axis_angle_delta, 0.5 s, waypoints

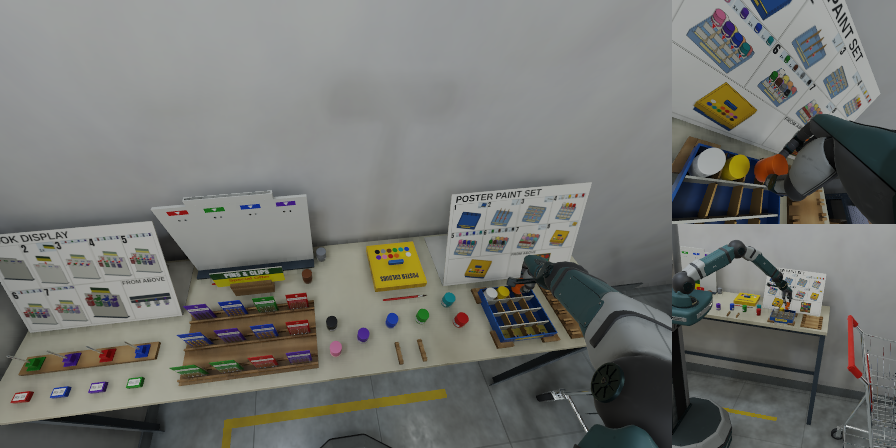R 526 548 93, 14 -8 -99, 47 88 0, 16, tips 15 26 124, 15 67 125, 6 45 63. Base. Head 83 52. Camera -51 248 825, 8 62 -78, 99 -12 0

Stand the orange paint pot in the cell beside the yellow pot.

position: 0.0 0.0 -4.5; rotation: 0.91 -0.13 0.40 0.1; gripper: 0.0; thumb: 0.1 1.1 -0.2; index: 0.2 -1.2 -0.3; middle: 0.0 0.0 0.0
base: 0.0 0.0 0.0
